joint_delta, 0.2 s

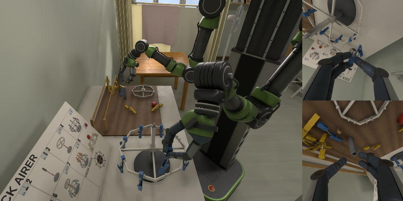R joints 55 -1 119 10 -77 -145, 404 -524 134, 46 23 -85, -25 96 13, 28, tips 0 -23 145, 12 22 147, -12 22 146. L joints -13 25 110 -29 -104 -92, 653 109 268, 47 -31 -83, 25 94 -21, 2, tips 0 11 145, 12 -11 147, -12 -5 145. Torso joints 640. Base. Camera 899 302 662, -53 -61 -58, -77 64 3

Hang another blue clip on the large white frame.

R472492473404592375499t500500500i500500500m500499500 L462461433403550500498t500496498i500509496m500501500 B500500500
